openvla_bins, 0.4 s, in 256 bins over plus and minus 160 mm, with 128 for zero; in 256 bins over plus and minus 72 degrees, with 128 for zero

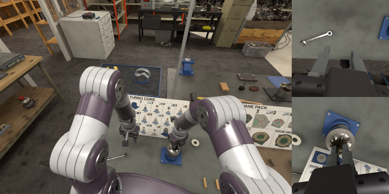R 167 274 754, 0 69 72, -92 29 -27, 12. L -82 236 740, 0 69 72, 96 20 -20, 46. Base. Camera 1787, 0 -70 -72

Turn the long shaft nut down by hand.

128 128 128 128 128 128 0 128 128 128 128 128 128 124 128 128 128
